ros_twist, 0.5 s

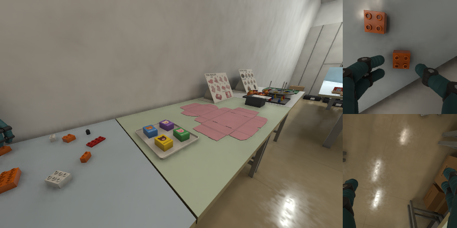R 352 -443 247, -1 0 -100, 14 99 0, 126, tips 0 -75 146, 12 74 147, -12 74 147. L 277 734 52, 1 -3 -100, -33 94 -3, 47, tips 0 32 146, 12 -31 146, -12 -31 146. Base. Head 22 22. Camera 194 34 293, 86 34 -38, 37 -93 0

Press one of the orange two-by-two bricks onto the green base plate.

right_twist: {linear: {x: 0.000, y: 0.000, z: 0.000}, angular: {x: 0.00, y: 0.00, z: 0.00}}
right_gripper: {position: 0.126}
right_thumb: {thumb_x: 0.000, thumb_y: 0.000, thumb_z: 0.000}
right_index: {index_x: 0.000, index_y: 0.000, index_z: 0.000}
right_middle: {middle_x: 0.000, middle_y: 0.000, middle_z: 0.000}
left_twist: {linear: {x: 0.001, y: 0.001, z: -0.052}, angular: {x: 0.00, y: 0.01, z: 0.02}}
left_gripper: {position: 0.045}
left_thumb: {thumb_x: 0.000, thumb_y: 0.003, thumb_z: 0.000}
left_index: {index_x: 0.000, index_y: 0.000, index_z: 0.000}
left_middle: {middle_x: 0.000, middle_y: 0.000, middle_z: 0.000}
cmd_vel: {linear: {x: 0.000, y: 0.000}, angular: {z: 0.000}}
head: {pan: 0.00, tilt: 0.00}
